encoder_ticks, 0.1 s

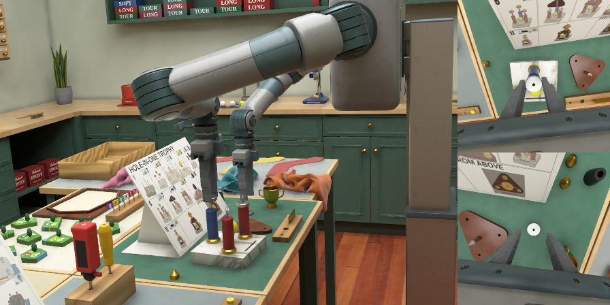R joints 67 43 -106 112 -120 68 -103, 475 -220 69, 0 0 -100, 0 -100 0, 58. L joints 75 34 -101 120 69 -80 90, 469 121 174, 0 0 -100, 1 -100 0, 37. Torso joints 875. Base. Camera -126 1547 642, 34 -91 -22, -94 -34 -6
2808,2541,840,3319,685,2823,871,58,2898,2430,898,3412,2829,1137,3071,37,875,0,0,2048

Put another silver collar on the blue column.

2799,2537,838,3309,678,2815,870,58,2889,2429,893,3404,2819,1143,3068,27,875,0,0,2048
